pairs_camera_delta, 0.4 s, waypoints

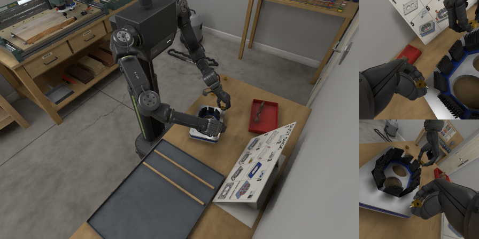R 194 74 1159, 5 63 78, 58 -65 49, 16, tips 13 24 104, 20 51 105, 5 53 105, -9 36 47, -18 35 43. L 252 -68 1270, 5 63 77, -86 -36 35, 16, tips 12 -24 104, 20 -51 105, 4 -53 106, -9 -35 47, -18 -35 42. Base. Camera 1873, -5 -63 -78

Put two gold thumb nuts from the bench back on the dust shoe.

R: position x=+0 y=+3 z=+6 grip=-14 thumb thumb_x=+2 thumb_y=+17 thumb_z=-6 index index_x=-2 index_y=-10 index_z=-4 middle middle_x=-1 middle_y=-9 middle_z=-4 ring ring_x=+0 ring_y=+0 ring_z=+0 little little_x=+1 little_y=-1 little_z=+0 | L: position x=+0 y=+6 z=+3 grip=-14 thumb thumb_x=+1 thumb_y=-17 thumb_z=-6 index index_x=-1 index_y=+9 index_z=-3 middle middle_x=+0 middle_y=+9 middle_z=-4 ring ring_x=+0 ring_y=+0 ring_z=+0 little little_x=+1 little_y=+1 little_z=+1 | base forward=+1 left=+0 turn_left=+0.0
